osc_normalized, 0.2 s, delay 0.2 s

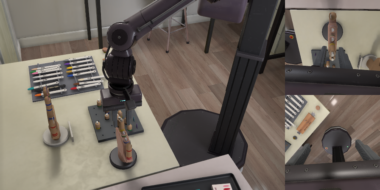R 442 36 1144, 0 0 -100, 0 -100 0, 110. L 202 660 945, 0 0 -100, 80 59 0, 28. Base. Camera -82 1253 1626, 26 -71 -66, -93 -37 3

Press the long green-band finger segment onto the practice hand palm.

[0.000, 0.000, 0.000, 0.000, 0.000, 0.000, -1.00, 0.019, -0.023, 0.114, 0.000, 0.000, 0.000, 0.48, 0.000, 0.000, 0.000]
